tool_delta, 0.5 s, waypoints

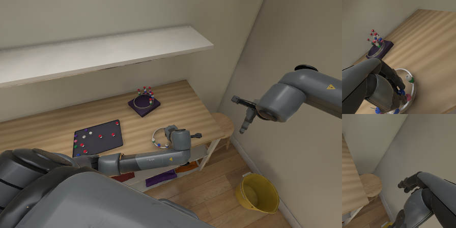R 306 426 309, 0 100 0, 61 0 79, 96, tips 17 -13 122, 29 106 123, 6 107 125, -18 107 121. L 15 652 347, 0 100 0, 38 0 -92, 8, tips 16 -33 124, 25 -59 125, 6 -56 125, -13 -42 59. Camera 1500, 0 78 63, 100 0 0

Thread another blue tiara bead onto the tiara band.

R500500500 L500500514500500500492t501493498i500503499m500503499r500500500
